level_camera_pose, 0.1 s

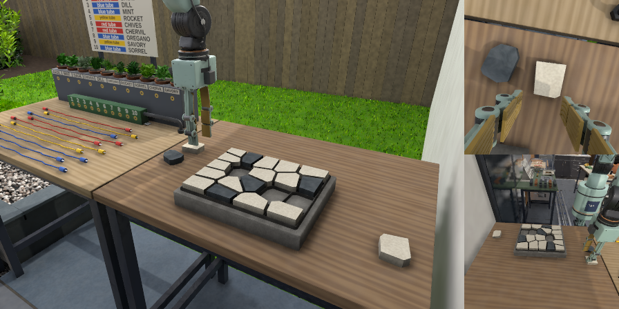R -111 402 965, 1 100 -1, 49 0 87, 65. Camera 472, -1 44 90, 100 2 0
R472600491501600499549500587065

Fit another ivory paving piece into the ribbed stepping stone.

R468604496500600500548500588065
